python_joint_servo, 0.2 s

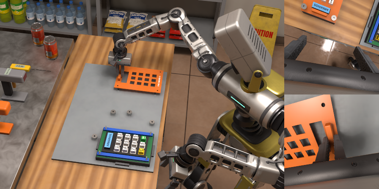R joints 51 110 -76 87 -75 68 -69, 225 -640 52, 0 0 -100, 70 -71 0, 12. L joints 108 30 -94 88 -83 72 -160, 540 64 234, 33 -27 -90, -64 -77 0, 110. Torso joints 413. Base. Camera 1147 654 1472, -45 -55 -70, -79 61 3
right.servo_j([0.895, 1.921, -1.329, 1.510, -1.314, 1.189, -1.212])
right.gripper.move(0.012)
left.servo_j([1.885, 0.528, -1.637, 1.543, -1.449, 1.249, -2.795])
left.gripper.move(0.110)
torso.move(0.413)
base.move(0.000, 0.000, 0.000)

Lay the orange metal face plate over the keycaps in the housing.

right.servo_j([0.894, 1.941, -1.217, 1.547, -1.327, 1.295, -1.164])
right.gripper.move(0.000)
left.servo_j([1.884, 0.529, -1.637, 1.543, -1.449, 1.249, -2.796])
